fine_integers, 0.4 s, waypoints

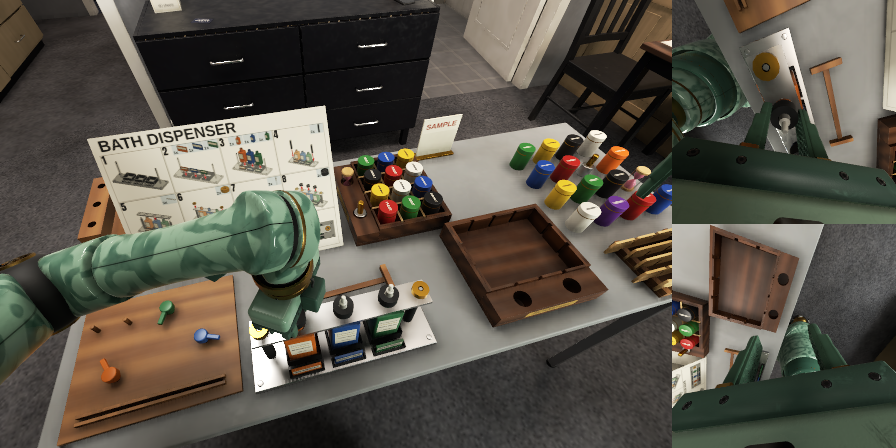R 416 -424 310, 1 1 -100, -71 -71 -1, 59. L 339 59 143, 0 0 -100, 95 -30 0, 31. Base. Head 0 51. Camera 153 0 592, 63 0 -78, 0 -100 0
41573,-42375,30985,-28933,12026,-90,5898,33917,5934,14308,25362,18525,-42,3088,0,0,0,-15,8892

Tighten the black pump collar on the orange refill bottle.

41546,-42354,31010,-28934,12028,-94,5898,33875,5926,14374,25737,18013,-51,4088,0,11,-1,-23,8894
